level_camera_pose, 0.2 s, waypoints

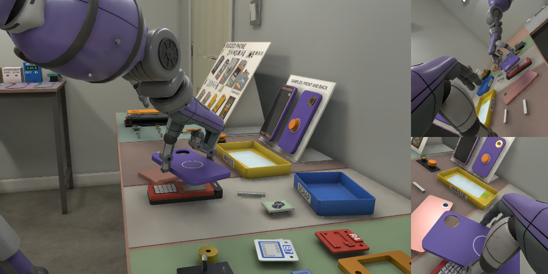R -26 199 616, -15 96 23, 83 -1 55, 52, tips 15 1 125, 15 91 126, 6 45 62, -10 43 56. L -140 131 941, 44 83 -34, -39 52 76, 83, tips 15 2 124, 24 -95 125, 6 -95 125, -10 -40 66. Base. Camera 268, 0 25 97, 100 -1 0
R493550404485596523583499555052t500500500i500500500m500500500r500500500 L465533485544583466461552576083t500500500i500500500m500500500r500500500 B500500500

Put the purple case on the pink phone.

R493550407489596526591499540036t500510501i500490500
